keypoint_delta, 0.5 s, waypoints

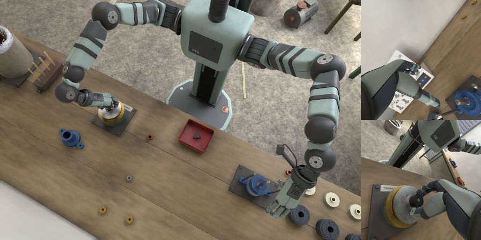R -273 881 423, 1 100 -1, 96 0 28, 38, tips 12 14 104, 20 64 105, 6 65 106, -8 34 55. L 315 750 57, 1 100 0, 47 -1 88, 81, tips 13 10 103, 18 -89 104, 3 -89 105, -11 -90 102. Base. Camera 994, 3 92 38, 100 -3 0

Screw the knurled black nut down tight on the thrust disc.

R501501499536500486464500519t501515498i500489499m499490498r500500500 L501500500499500500499500500 B500500500
